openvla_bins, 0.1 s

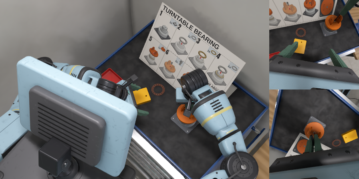R 212 68 1296, 7 46 89, -100 0 8, 5. L 25 44 1333, 62 20 76, 27 85 -45, 106. Base. Camera 1332, -6 -45 -89

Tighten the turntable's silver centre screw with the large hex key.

127 128 128 131 147 166 1 128 128 128 128 128 128 247 128 128 128
